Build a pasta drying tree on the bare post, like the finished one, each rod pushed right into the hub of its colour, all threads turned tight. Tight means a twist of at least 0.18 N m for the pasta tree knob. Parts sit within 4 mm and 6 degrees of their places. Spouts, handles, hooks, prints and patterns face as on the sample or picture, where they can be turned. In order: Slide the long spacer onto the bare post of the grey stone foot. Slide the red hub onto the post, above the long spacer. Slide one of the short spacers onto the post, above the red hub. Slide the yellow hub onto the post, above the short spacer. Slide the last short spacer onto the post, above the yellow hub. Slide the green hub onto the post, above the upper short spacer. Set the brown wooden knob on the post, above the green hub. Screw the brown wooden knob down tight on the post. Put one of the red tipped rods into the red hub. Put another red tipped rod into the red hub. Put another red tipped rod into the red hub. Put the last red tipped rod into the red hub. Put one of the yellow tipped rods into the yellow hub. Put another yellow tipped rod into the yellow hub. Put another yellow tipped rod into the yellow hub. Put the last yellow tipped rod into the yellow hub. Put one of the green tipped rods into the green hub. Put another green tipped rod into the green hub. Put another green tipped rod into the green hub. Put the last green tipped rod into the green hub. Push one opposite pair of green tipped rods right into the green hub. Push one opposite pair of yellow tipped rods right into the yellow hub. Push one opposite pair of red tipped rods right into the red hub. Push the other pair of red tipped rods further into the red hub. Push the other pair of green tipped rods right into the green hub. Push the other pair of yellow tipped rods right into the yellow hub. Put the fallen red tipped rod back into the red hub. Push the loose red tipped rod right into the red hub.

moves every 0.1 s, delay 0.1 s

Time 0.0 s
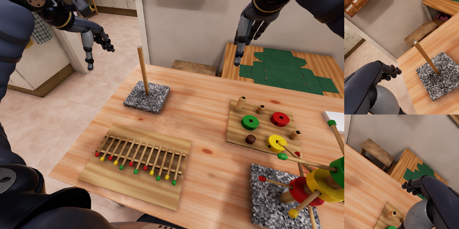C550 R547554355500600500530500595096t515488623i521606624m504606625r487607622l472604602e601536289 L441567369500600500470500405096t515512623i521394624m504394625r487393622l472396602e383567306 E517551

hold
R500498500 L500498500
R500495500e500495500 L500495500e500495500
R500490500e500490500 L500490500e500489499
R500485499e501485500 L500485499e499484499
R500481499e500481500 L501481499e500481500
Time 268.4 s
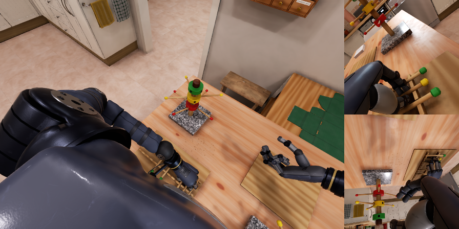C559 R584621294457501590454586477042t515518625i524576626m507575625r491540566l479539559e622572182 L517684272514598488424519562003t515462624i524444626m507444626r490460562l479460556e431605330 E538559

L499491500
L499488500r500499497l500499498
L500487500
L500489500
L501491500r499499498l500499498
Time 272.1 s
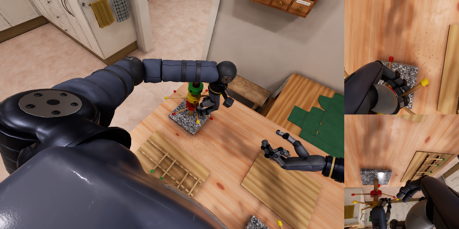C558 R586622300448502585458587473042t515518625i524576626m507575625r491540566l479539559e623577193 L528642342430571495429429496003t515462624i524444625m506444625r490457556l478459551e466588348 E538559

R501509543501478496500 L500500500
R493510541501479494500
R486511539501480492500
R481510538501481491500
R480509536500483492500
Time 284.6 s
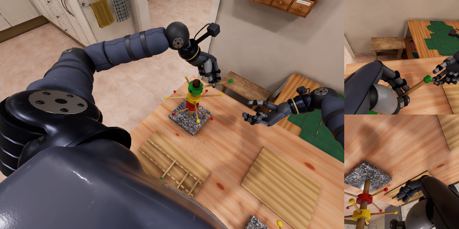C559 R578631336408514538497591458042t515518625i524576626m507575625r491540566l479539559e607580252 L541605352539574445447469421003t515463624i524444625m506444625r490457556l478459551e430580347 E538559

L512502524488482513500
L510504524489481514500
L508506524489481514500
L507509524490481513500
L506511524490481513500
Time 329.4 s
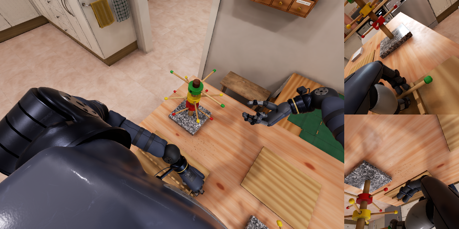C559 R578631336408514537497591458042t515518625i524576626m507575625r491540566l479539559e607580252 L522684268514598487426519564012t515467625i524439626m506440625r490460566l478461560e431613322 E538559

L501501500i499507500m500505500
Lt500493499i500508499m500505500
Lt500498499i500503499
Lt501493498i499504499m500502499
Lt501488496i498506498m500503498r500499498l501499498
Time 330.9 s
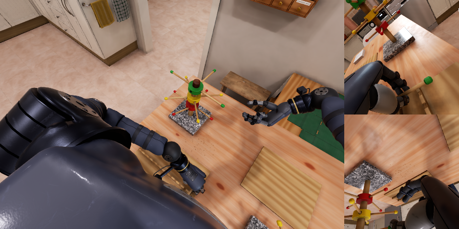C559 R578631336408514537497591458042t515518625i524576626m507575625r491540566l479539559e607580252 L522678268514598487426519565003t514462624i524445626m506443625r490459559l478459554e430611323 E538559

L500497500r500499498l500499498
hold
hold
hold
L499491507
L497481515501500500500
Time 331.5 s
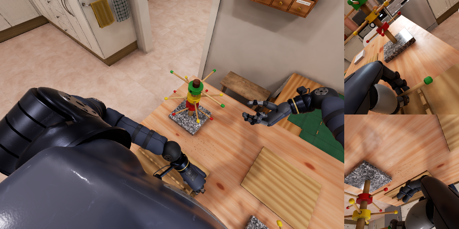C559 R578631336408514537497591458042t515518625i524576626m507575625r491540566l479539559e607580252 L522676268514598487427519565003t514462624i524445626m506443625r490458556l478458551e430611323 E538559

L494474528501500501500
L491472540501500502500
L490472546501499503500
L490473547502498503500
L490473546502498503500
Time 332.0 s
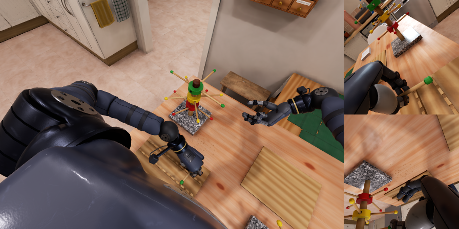C559 R578631336408514537497591458042t515518625i524576626m507575625r491540566l479539559e607580252 L518663285512599489426516565003t514462624i524445626m506443625r490458556l478458551e425598333 E538559

L490473546501499503500
L490473547502499502500
L489474547502499503500
L490473546502500503500
L491472546503501503500
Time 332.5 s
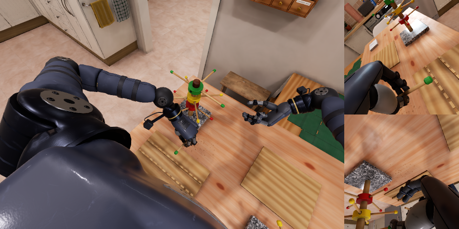C559 R578631336408514538497591458042t515518625i524576626m507575625r491540566l479539559e607580252 L513648311507599493423510563003t514462624i524445626m506443625r490458556l478458551e417581340 E538559

L491472545504501503500
L492472544503501503500
L494473542503502503500
L497476538503501502500
L501482531502500501500
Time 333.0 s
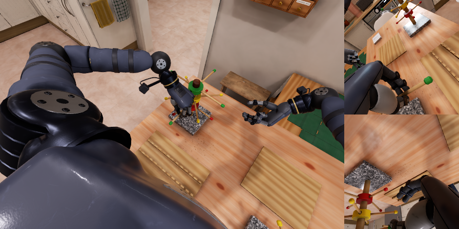C559 R578631336408514538497591458042t515518625i524576626m507575625r491540566l479539559e607580252 L508634334503600498424503565003t514462624i524445626m506443625r490458556l478458551e415571342 E538559

L505488523501500501500
L506494514t503489497m500506497r499499500
L505498507
L502500503
hold
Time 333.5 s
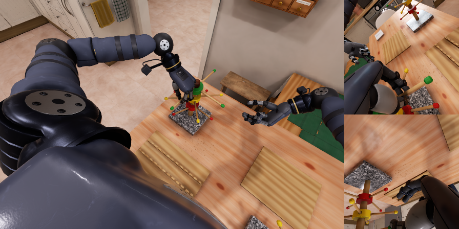C559 R578631336408514538497591458042t515518625i524576626m507575625r491540566l479539559e607580252 L510626348501600500425501566003t515462625i524445626m506444625r490458556l478458551e418571344 E538559

hold
hold
L502500500500502502500
L503500501499503503500
L504500502
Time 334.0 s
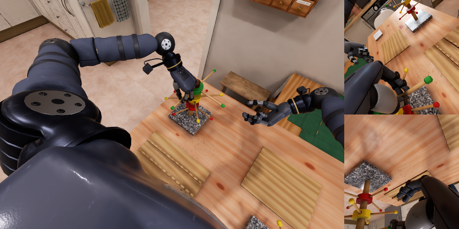C559 R578631336408514538497591458042t515518625i524576626m507575625r491540566l479539559e607580252 L511626348499600500426499567003t515462625i524445626m506444625r489457556l478458551e420571345 E538559

L504500503499501500500
L502500503497500498500
L501500503495500495500
L500500503495500494500
L500500502495500494500t500488496m500505498
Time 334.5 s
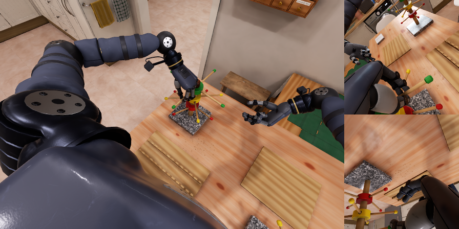C558 R578631336408514538497591458042t515518625i524576626m507575625r491540566l479539559e607580252 L512626349503600494427506568003t516462625i524445626m506444625r489457556l478458551e422573346 E538559

L500500502
hold
hold
hold
L502500500505500505500
L503500500509500509500
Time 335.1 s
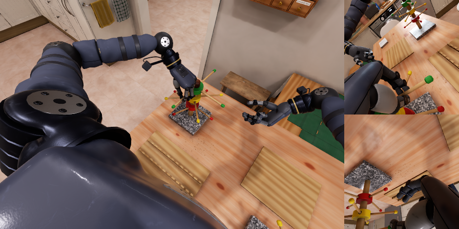C558 R578631336408514537497591458042t515518625i524576626m507575625r491540566l479539559e607580252 L512626349507599491427511567003t516462625i524445626m507444625r489457556l478458551e421574345 E538559

L503499500506500506500
L502499499502500502500t500493497
Lt501493498
hold
Lt501497499i500503499m500499500
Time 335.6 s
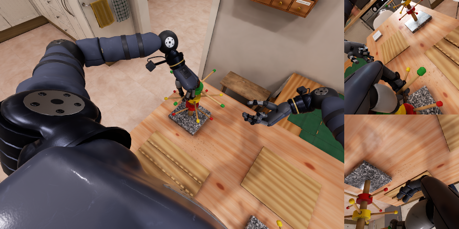C559 R578631336408514537497591458042t515518625i524576626m507575625r491540566l479539559e607580252 L512626350499600499427500568000t515456623i523447625m506447624r489457556l478458551e422573346 E538559

L498500498t500498499
L496500496t500499500i500502500r500500501l501501501
L497500496t500499500m500500501r500501502l501501502
Lr500501502
L500499499t500498499m500501500r500500502
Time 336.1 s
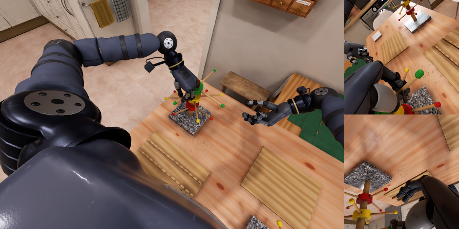C559 R578631336408514537497591458042t515518625i524576626m507575625r491540566l479539559e607580252 L511626348499600499427500568000t515457624i524448625m506446624r490458557l478459552e421573345 E538559

L501499499t500497499i499503499
hold
Lm500501500
hold
hold
L499498500501501499500
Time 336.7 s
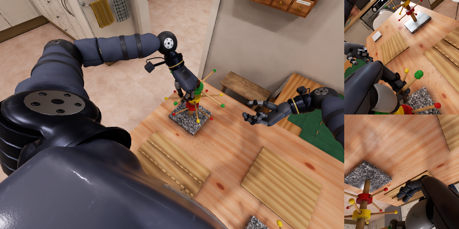C559 R578631336408514537497591458042t515518625i524576626m507575625r491540566l479539559e607580252 L511626348499600499427500568000t515458624i523448625m506447624r490458559l478459553e421573345 E538559

L499497499503503498500t501496499
L497496498505504496500
L497495498506505495500
L497495499504504496500t500497499
L498497499502502497500l500501501
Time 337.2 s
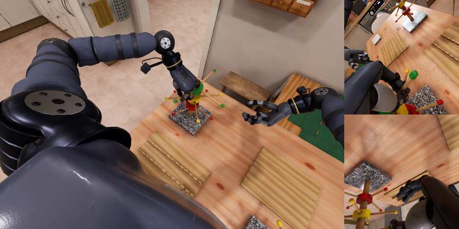C559 R578631336408514537497591458042t515518625i524576626m507575625r491540566l479539559e607580252 L511624348505600507431499572000t515457624i523448625m506447625r490458559l478459553e419571344 E538559

L500499499501501498500
hold
Ll501500500
hold
R499499499 Lr500501501
R493495495
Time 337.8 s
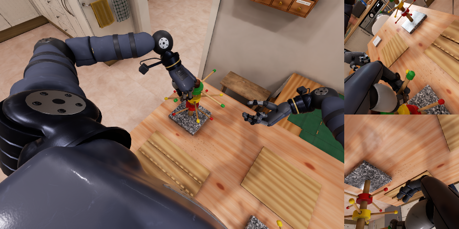C559 R578631336408514537497591458042t515518625i524576626m507575625r491540566l479539559e607580252 L510624348508599508432500573000t515457624i523448625m506447625r490458559l478460554e417570344 E538559

R485491489499500499500
R474488479494502497500e519492477
R463487471490503495500e520488476 Le500496501
R453489474491502495500e512490486 L499499500
R447494483493500495500
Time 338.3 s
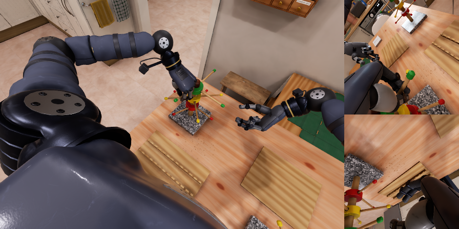C558 R564625327411523539500586449042t515518625i524576626m507575625r491540566l479539559e614577243 L510624348507599508432499573000t515457624i523448625m506447625r490459560l479460554e417570344 E538559

R445497491495497495500
R449497497497496496500
R462497499498497498500
R476497498498499499500
R490497499
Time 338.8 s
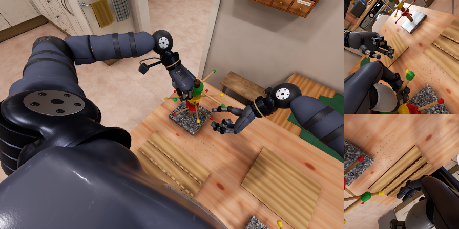C559 R541624323411532534508582444042t515518625i524576626m507575625r491540566l479539559e612575248 L510624348508599508432500573000t515457624i523448625m506447625r490459560l479460554e417569344 E538559

R498498499
hold
R500500500
hold
L499499499501503500500
L498499498501505500500
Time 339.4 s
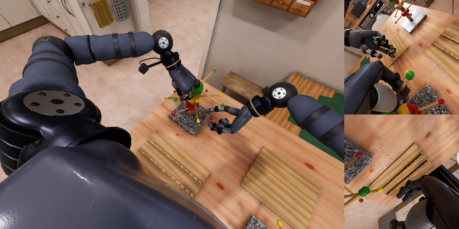C559 R538623323411532533508582443042t515518625i524576626m507575625r491540566l479539559e611575250 L510624348507599508432500573000t515457624i523448625m506447625r490459560l479460554e417569344 E538559

hold
hold
hold
L501499501
L503499503499500499500
L503499504497500497500
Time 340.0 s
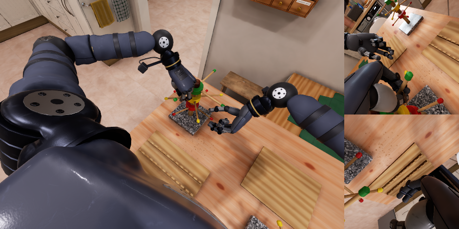C559 R538623323411532533508582443042t515518625i524576626m507575625r491540566l479539559e611575250 L510623348508599508435499576000t515457624i523448625m506447625r490459560l479460554e418569344 E538559

L501500504495500495500
L499500503495500494500t501496498r500500499
L499500502495500495500t501495498i500503499m500502499r500499499
L499500501497500497500t501494498i499504499r500499498l500499499
Lt501493498m500503499r500499498l500499498
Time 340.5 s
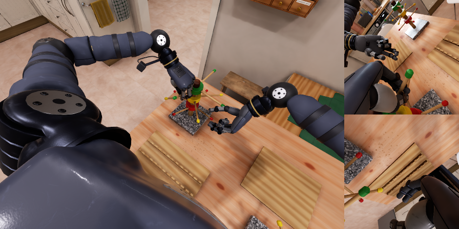C559 R538623323411532533508582443042t515518625i524576626m507575625r491540566l479539559e611575250 L511623349516599500436510576000t515457623i524448625m506447625r490459559l479460554e417570343 E538559

Lt501492497i499505498r500499498
Lm499503498r500499498l500499498
Lt501492497
L501502499
L501504499m500503499r500500499
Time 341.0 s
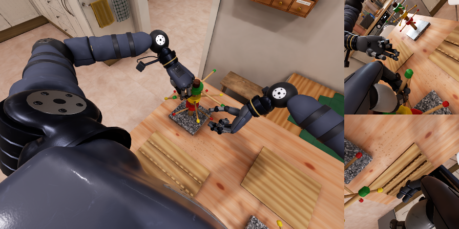C559 R538623323411532533508582443042t515518625i524576626m507575625r491540566l479539559e611575250 L510623349517599499436512576000t515456623i524449625m506447624r490457557l478458551e416570343 E538559

L501503500
hold
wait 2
Lt501494498i499503499m500501499r500500501
L500500499t501502500i499497500m500496500r500502503l500501501
Lt500510501i501490501m500491501r500502506l501501504
